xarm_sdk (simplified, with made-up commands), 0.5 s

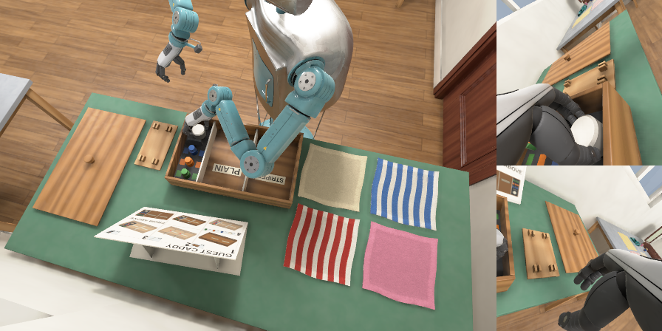R 455 -130 213, 0 0 -100, 100 9 0, 50, tips 15 15 124, 21 79 126, 4 79 126. L 446 47 69, 8 1 -100, -100 3 -8, 49, tips 15 -14 124, 21 -77 125, 4 -77 125. Base. Camera 415 665 1063, -10 -36 -93, -93 36 -4
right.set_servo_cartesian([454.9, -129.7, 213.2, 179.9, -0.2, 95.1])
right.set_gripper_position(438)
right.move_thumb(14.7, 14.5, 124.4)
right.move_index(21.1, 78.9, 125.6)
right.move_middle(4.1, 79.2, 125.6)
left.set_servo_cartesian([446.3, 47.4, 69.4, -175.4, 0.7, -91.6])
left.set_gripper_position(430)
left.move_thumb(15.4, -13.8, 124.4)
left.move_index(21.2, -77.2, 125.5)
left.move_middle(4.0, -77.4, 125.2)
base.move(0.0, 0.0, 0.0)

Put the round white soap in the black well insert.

right.set_servo_cartesian([454.8, -129.8, 213.0, 179.9, -0.2, 95.1])
right.set_gripper_position(439)
right.move_thumb(14.9, 14.8, 124.4)
right.move_index(21.0, 79.1, 125.6)
right.move_middle(4.2, 79.2, 125.6)
left.set_servo_cartesian([446.5, 47.4, 61.9, -175.4, 0.7, -91.6])
left.set_gripper_position(297)
left.move_thumb(17.7, -45.4, 117.3)
left.move_index(19.6, -57.3, 121.2)
left.move_middle(4.8, -66.5, 122.9)
base.move(0.0, -0.1, 0.0)
